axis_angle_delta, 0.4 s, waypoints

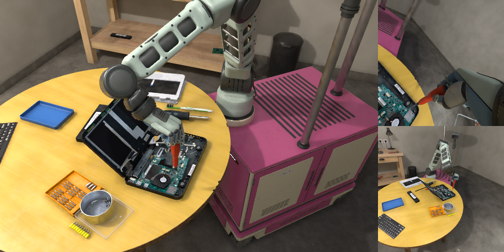R 707 307 943, -4 12 -99, -79 60 11, 3, tips 14 33 104, 16 62 108, 4 36 55, -8 32 49, -18 32 45. Camera 917 862 1523, -32 -68 -66, -91 42 0

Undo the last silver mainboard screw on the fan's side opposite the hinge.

position: 0.0 -0.1 -0.2; rotation: -0.40 0.20 0.90 1.5; gripper: 0.0; thumb: 0.1 1.2 -0.4; index: 0.0 -1.3 -0.2; middle: 0.3 -0.5 -0.3; ring: 0.0 0.0 0.0; little: 0.0 0.0 0.0
